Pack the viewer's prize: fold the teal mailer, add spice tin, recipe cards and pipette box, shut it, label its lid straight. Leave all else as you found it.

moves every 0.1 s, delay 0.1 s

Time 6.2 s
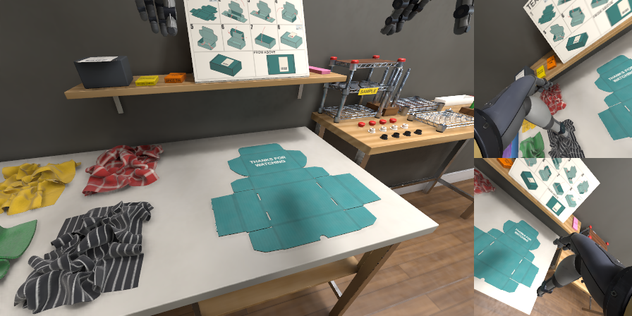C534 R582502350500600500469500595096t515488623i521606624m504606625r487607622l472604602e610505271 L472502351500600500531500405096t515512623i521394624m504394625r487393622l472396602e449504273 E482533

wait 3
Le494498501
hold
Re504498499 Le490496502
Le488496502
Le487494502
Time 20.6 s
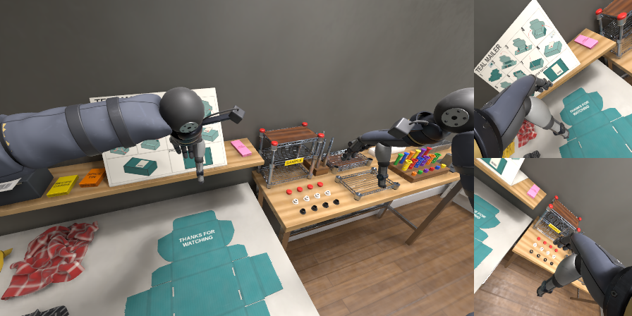C536 R588581347500600500473500596096t515488623i521606624m504606625r487607622l472604602e625591279 L478581353500600500527500404096t515512623i521394624m504394625r487393622l472396602e413537289 E485536

E567563
E546543
hold
hold
hold
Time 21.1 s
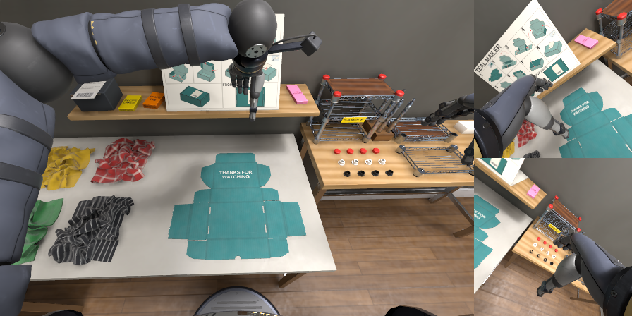C550 R616575322500600500499500600096t515488623i521606624m504606625r487607622l472604602e634586247 L511576356500600500501500400096t515512623i521394624m504394625r487393622l472396602e433532312 E500550

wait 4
Li499500500m500508500r500503501
Li497500500m500530494r500525500l501510505
Li495500500m501553474r501555484l504540505
Li495500500m502551453r502559458l507562483
Lm502530457r502538446l506552457
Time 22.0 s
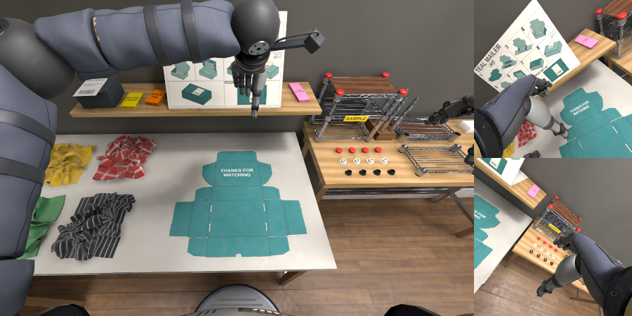C551 R616575322500600500500500600096t515488623i521606624m504606625r487607622l472604602e634585247 L512575356500600500500500400092t515512623i519394624m504415622r487409623l472402605e433532312 E500550

Lr502513462l503524456
Ll500503473
Lr500500496l500500493
Lm500500499l501500498
Ll501500498
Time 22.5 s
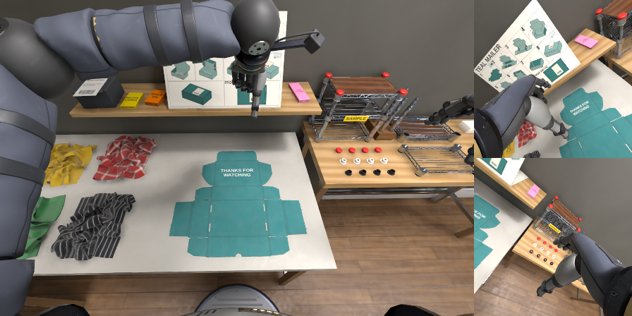C551 R616575322500600500500500600096t515488623i521606624m504606625r487607622l472604602e634585247 L512575356500600500500500400072t515512623i515395624m506456575r490460567l479462562e433532312 E500550

Ll501500498
Ll500500499
Ri499500500m500490500r500497501 Ll500499499
Ri497500500m500466493r500476499l501488505
Ri495500500m501445471r501442481l505457504
Ri495500500m502451457r502440455l507437480
Rm502473461r502462451l505450456
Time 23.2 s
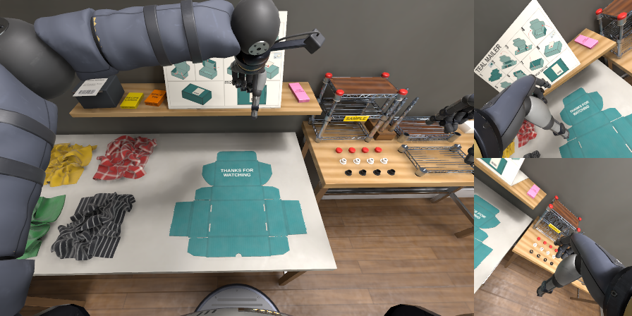C551 R616575322500600500500500600079t515488623i517605624m505559608r488562613l475575609e634585247 L512575356500600500500500400072t515512623i515395624m506456574r490460566l479461559e433532312 E500550

Rm501492480l503478458
Rm501497492r501499488
Rm500500495
Rr501500498l501500498
Rr500500498l500500498
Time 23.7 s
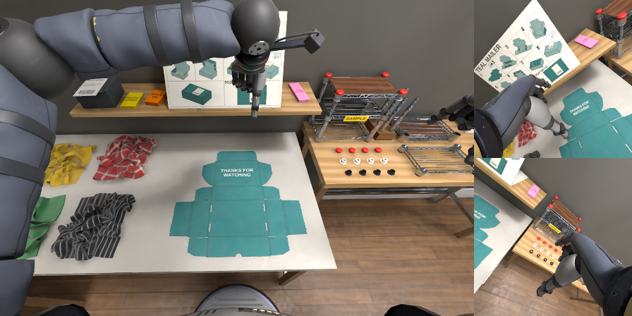C551 R616575322500600500500500600072t515488623i515605624m506543576r490540570l479538563e634585247 L512575356500600500500500400072t515512623i515395624m506456574r490460566l479461559e433532312 E500550

Rr500500498l500500498
Rr500500498
Rr500500498l500500499 L500501499
L502503497498500498500
Rr500501499l500501499 L504506494495501496500
L507510490492502493500
L510513486490502491500e495511502
